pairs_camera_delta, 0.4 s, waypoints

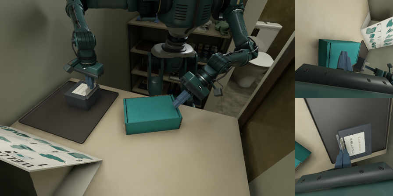R -254 -55 671, -16 70 69, -94 -33 12, 0. L 113 23 584, -67 69 25, -70 -51 -50, 0. Base. Camera 529, 4 -74 -67

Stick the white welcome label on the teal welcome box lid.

R: position x=-39 y=-88 z=-61 rotation rx=+0.0 ry=+0.6 rz=-0.9 grip=+1 | L: position x=+0 y=+1 z=+0 | base forward=+0 left=+0 turn_left=+0.0
